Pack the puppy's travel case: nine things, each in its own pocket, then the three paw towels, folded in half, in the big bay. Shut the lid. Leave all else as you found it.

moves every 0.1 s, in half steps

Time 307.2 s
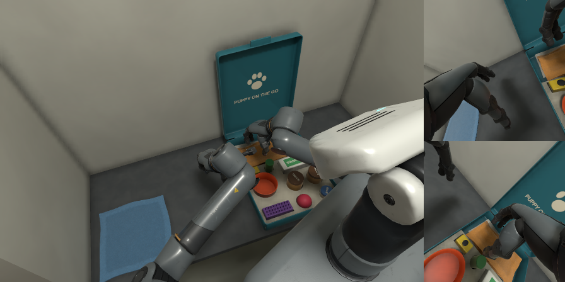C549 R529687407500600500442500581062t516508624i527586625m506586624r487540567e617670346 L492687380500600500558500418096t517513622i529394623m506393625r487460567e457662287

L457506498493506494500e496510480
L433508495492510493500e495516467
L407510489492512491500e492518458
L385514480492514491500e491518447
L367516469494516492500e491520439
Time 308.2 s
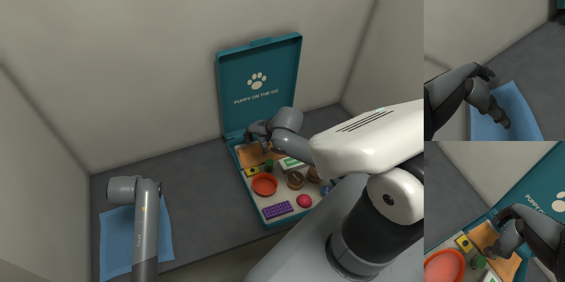C549 R529687407500600500442500581062t516508624i527586625m506586624r487540567e617670346 L429694361507600494535492407096t517513622i529394623m506393625r487460567e453670257

L374506412506508514500e501502442
L396502421506506514500e500500450
L423500437504506514500e501500463
L452498458e501500477
L480498482501500504500
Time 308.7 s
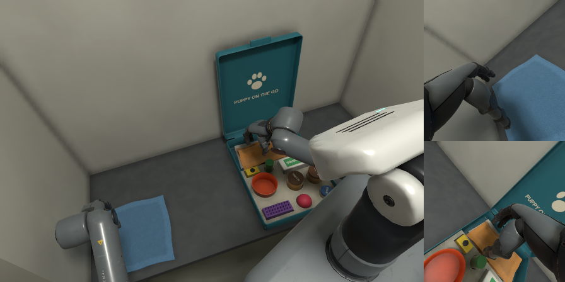C549 R529687407500600500442500581062t516508624i527586625m506586624r487540567e617670346 L403694342496600499530500405096t517513622i529394623m506393625r487460567e454670245

L497500497499500502500
hold
hold
L500500500
hold
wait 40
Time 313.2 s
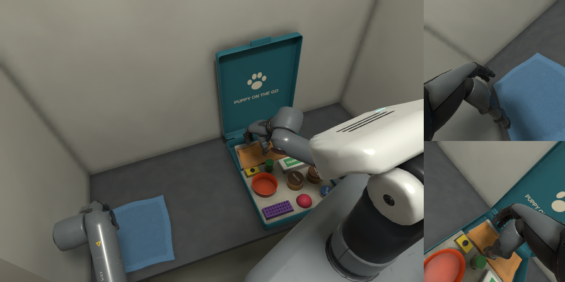C549 R529687407500600500442500581062t516508624i527586625m506586624r487540567e617670346 L403694342495600499530500405096t517513622i529394623m506393625r487460567e454670244

R493500496 L500502500t500494502i499506502m500502500
R484500491500502500500 Lt500488502i499513502m500508500
R475502486500504500500 L498504499t500485502i498516501m500512500
R468502482500504500500 L494506500m500511500
R459502477500504500500 L494508500500502500500i500503500m500511500
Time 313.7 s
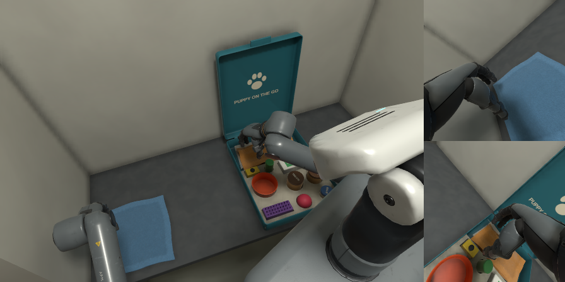C549 R523687403500600500444500583062t516508624i527586625m506586624r487540567e614672347 L402695342495600498530500404073t517497626i527410625m506405625r487460567e454670244

R452504471500504500500 L494508498i500504500m500510500
R441504466500506500500 L492510498t499498498m500505500
R434504463500508500500 L492510498t499500499m500503500
R429502460500508500500 L490512497500502500500t499498500
R425504459500508500500 L490512497t500499500i500501500
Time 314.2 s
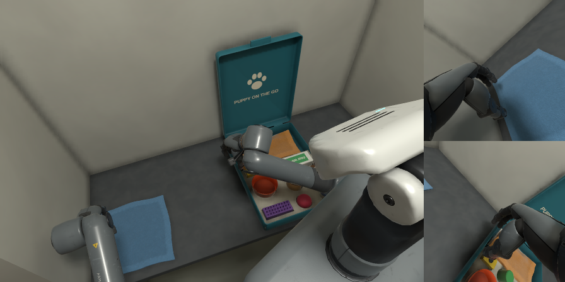C549 R506688393500600500450500586062t516508624i527586625m506586624r487540567e600676350 L400698341495600498528500404065t517495624i527414625m506413625r487460567e453670244

R425504459500508500500 L492512500500502500500t500490500i500505500m500505499r500500498
R425504457500508500500 L492514500t500500499i500501500m500501500r500500499
R425504457500508500500 L494514498500502500500t500492500i500504500m500504500r500500499
R425504457500508500500e430500502 L494514498t500502500i500497500m500498500r500500501
R425504457500508500500 L494514498
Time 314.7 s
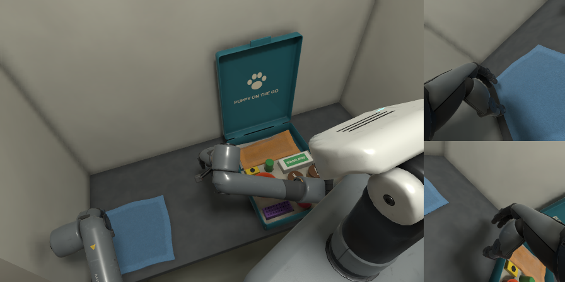C549 R485689381501600500457501590062t516508624i527586625m506586624r487540567e580678350 L398702341495600498527500404057t517490624i527416625m506416625r487460566e453670244

R425504459500508500500 L496514499i500497500
R425504457500508500500e432488505 L496514499t500502500
R423504456501508502500e437474529 L496516499
R425506457499508502500e437462542 L498516499
R427506459500508500500e431464527 L500516500
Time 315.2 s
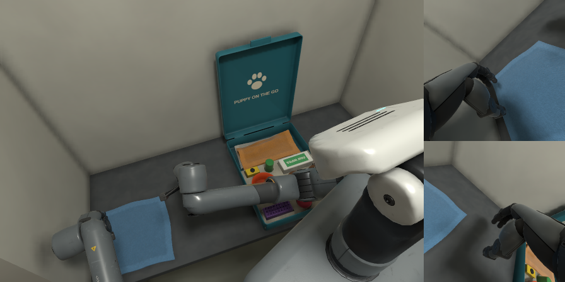C549 R464691370500600500464500593062t516508624i527586625m506586624r487540567e560673355 L397706341495600498527500404062t517492624i527414625m506414624r487460567e454670245

R429506460500508500500e430472498 L498516499
R431510459500508500500e432480477 L498516499
R436522462499508502500 L498514499
R444534464499506502500 L500514500
R455544470499504502500e462480489 L500514500
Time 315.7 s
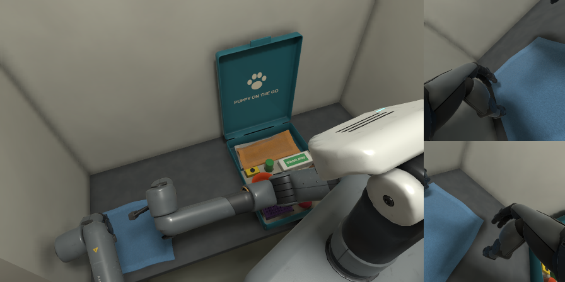C549 R446697359500600500471500596062t516508624i527586625m506586624r487540567e543667350 L397710341495600499527500404062t517492624i527414625m506414624r487460567e454671245

R464552475e471476506 L500514500
R472556481500502500500e476474512 L500512500
R480552484500504500500e476476510 L500510500
R485544487e481480509 L498510499
R486536490e484484506 L498508499
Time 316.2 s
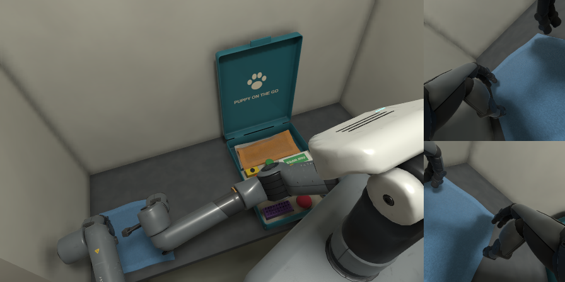C549 R440711354501600500473500596062t516508624i527586625m506586624r487540567e535660351 L396714341495600498527500404062t517492624i527414625m506414624r487460567e455671245

R490526491e487486500 L500504500
R493518494499502502500e492490500 L502502501
hold
R500502500 L500502500
R500500500
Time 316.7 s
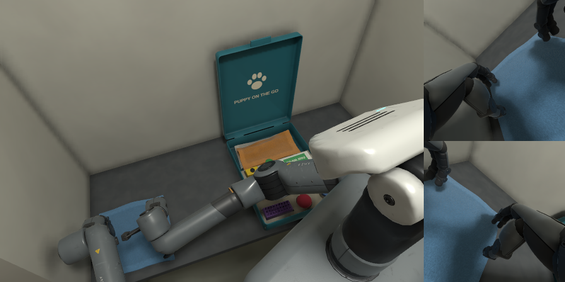C549 R438714353500600500474500597062t516508624i527586625m506586624r487540567e533658351 L396714341495600498527500404062t517492624i527414625m506414624r487460567e455671245

hold
hold
R499506498 L500506500
R499512498e495494503 L500512500
R497518495e493490504 L500518500500502500500
R497520495e493492502 L498522499501502498500
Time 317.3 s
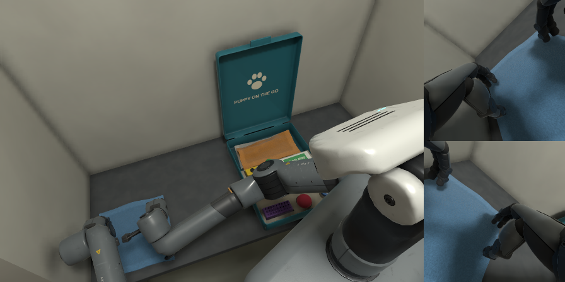C549 R438716352500600500474500597062t516508624i527586625m506586624r487540567e532657351 L396716341495600499527500404062t517492624i527414625m506414624r487460567e455672245

R497518495500498500500e494494500 L498522499
R499514496e496494501 L498516499
L501508498
hold
R500500500
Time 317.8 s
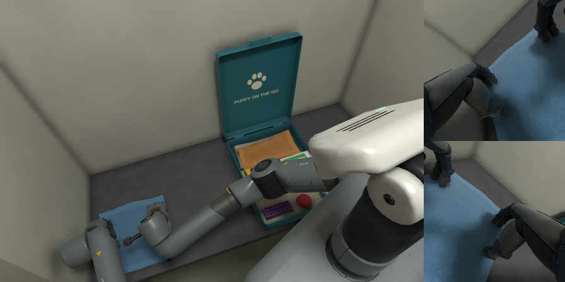C549 R438720351500600500473500596062t516508624i527586625m506586624r487540567e531656351 L396720341496600499526500403062t517492624i527414625m506414624r487460567e456672246

L500500500
hold
R500502500 L500502500
R500504500 L500504500
R500504500 L500506500
R500504500 L500506500
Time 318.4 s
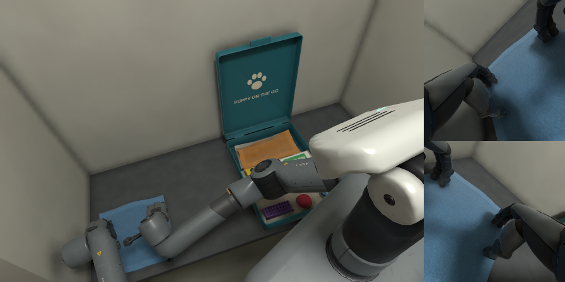C549 R438720351500600500473500596062t516508624i527586625m506586624r487540567e531656351 L396721341496600499526500403062t517492624i527414625m506414624r487460567e456672246

R500506500 L500506500
R500506500 L500506500
R500504500 L500504500
R500504500 L500504500
R500506500 L500506500
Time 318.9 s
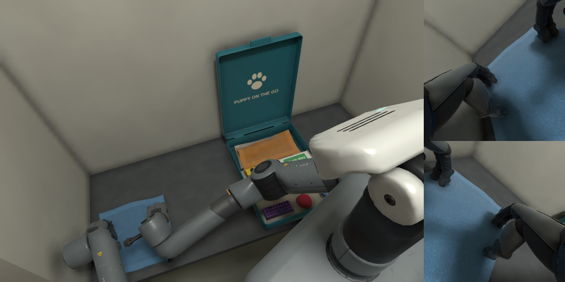C549 R438722351500600500473500596062t516508624i527586625m506586624r487540567e531656350 L396722341496600499526500403062t517492624i527414625m506414624r487460567e456672246

R500506500 L500506500
hold
R500506500
Rt501499500 L500506500
hold
Lm500499501
L500508500
hold
Li500499500
Rt500498500 Lt501500499m500499500
Rm500499501
hold
R500506500
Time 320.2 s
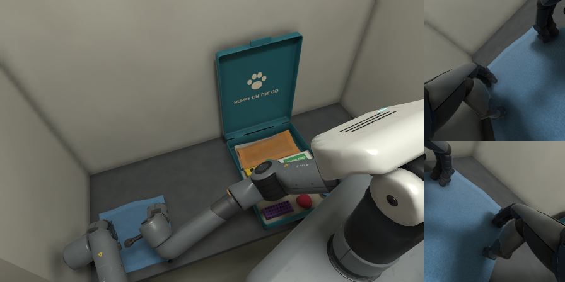C549 R438722351500600501473499596062t517508623i527586625m506586625r487540567e531656350 L396722341495600500526501403062t517493623i527414625m506414625r487460567e456672246

hold
R500508500 Lt500500501m500498500
Rt501500500i500499500 Lt500497501m500499500
Rt500506500i500497500m500497499r500500499 Li500501500m500501500
Rt501512500i500494500m500494499r500500497 Lt500495500i500502500m500502500
R500506500t501516499i499492500m500492499 Lt501489500i500505500m500505500r500500498
Rr500500497 L498510499t501483499i499508500m500508499r500500497
R501508502t500509499i500494500m500494500r500500497
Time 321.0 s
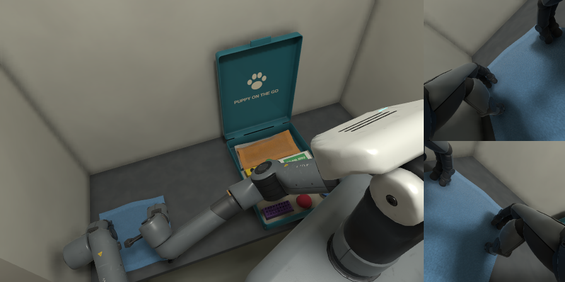C549 R438722351499600500473499596044t517520623i527581625m506580624r487540563e531656350 L396722341495600500526501403049t517483624i527416625m506419624r487460565e456672246

Rm500496500 L501508498i499508500m500506499r500500497
R500506500499500498500t500499500i500497500m500498500r500500499 Lt500495499m500504500r500500497
Rt500495500i500499500m500501500r500500503 Lt500499500
Rt500492501i500501500m500503501r500500505 Lt500501500r500500497
Rt500491501i500502500 L499510496t500501500r500499498
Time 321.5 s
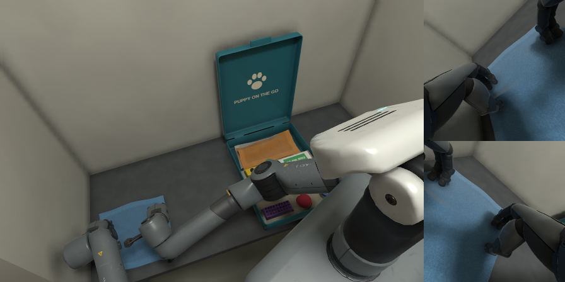C549 R438722351500600500473500596047t517517623i527581625m506579624r487540565e531656350 L396722341495600500526501403040t517478623i527418625m506424624r487459560e456672246

Rt499491501m500504501 Lt500502500r500499499
Rt499492500 Lm500499501r500500501
R501508502t499493500m500504500 Lt500503501r500500503
Rt499496500i500499500m500502500
Lt500504501i500504500m500498500r500500503
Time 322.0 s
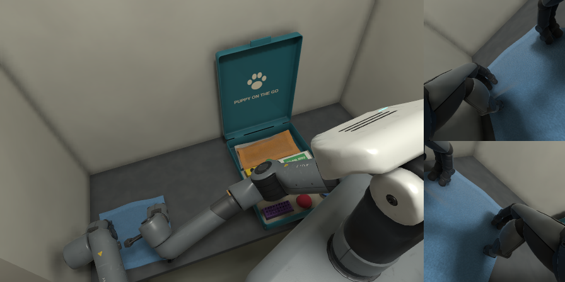C549 R438722351500600500473500596052t517512624i527581625m506580624r487540567e531656350 L396722341495600500526501403041t517479623i527419625m506424624r487459562e456672246

Rt500503500i500498500m500499500 Lt500506500i500503500m500497500r500501503
Rt500509499i500496500m500497500r500500498 Lt500507500i500502500m500496500r500501504
Rt501515498i499493499m500494499r500500497 Lt500507500
Lt499507500m500497500
Rt501513498i499491499m500492499r500500497 Lt499503501i500503500m500500501
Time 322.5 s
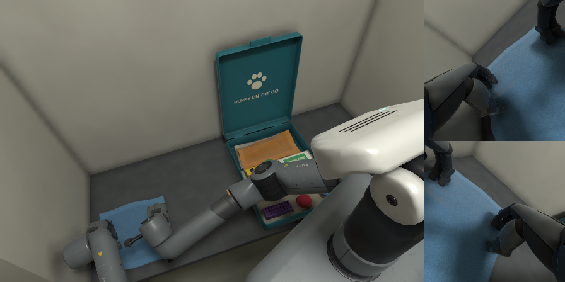C549 R438722351500600500473500596038t518523622i526578624m506576623r487541564e531656350 L396722341495600500526501403049t517485623i527418625m506421624r487460567e456672246

Rt500508499r500500497 Lt500497500i500501500m500501500
Rt500503500i500494500m500496500 Lt500491499i500504499m500504499r500500498
R500508500t500499500r500500497 Lt501484497i499507499m500507498r500500497
Rt500498501m500499501 Lt501479496i499511499m500509498
Rt499497501i500497500m500500501r500501500 Lt502478495i499514499m500510498r500500497
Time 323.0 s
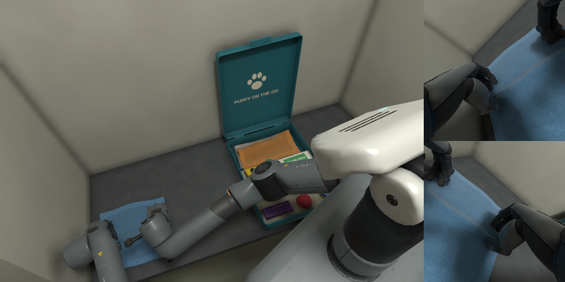C549 R438722351500600500473500596031t518526622i526575624m506571624r487541560e531656350 L396723341495600500526501403028t518468621i527420624m506429623r487460564e456672246

Rt499495501i500498500m500501501r500500504 Lt501483495i499515498m500509498r500500497
Rt499494501m500502501r500500506 L499510496t501493498m500506499
Rt499496501m500500501r500499506 Lt500500501i499509499m500502501r500500498
R501506498t500500501i500499500 L502510494t499507503i500506500m500499502r500499500
Rt500506499i500497500m500497499r500500499 Lt499514504i500503500m500495502r500500503
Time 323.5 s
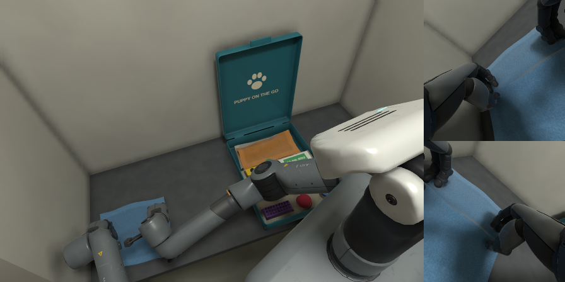C549 R438722351500600500473500596032t517525623i526575624m506571624r487540567e531656350 L396723342495600500526501403014t518461620i526427624m506435623r487459561e456672246

Rt501512497i499493499m500494498r500500497 Lt499518504i500501501m500493502r500500506
R501508498t500510498
Rt500505499i500495499m500497499r500500497 L499512496t499511502m500496501
Rt500502500i500496500m500498500r500500497 Lt499505501i500503500m500500501
Rt500502500i500495500m500498500 L499512496t500499500i500502499
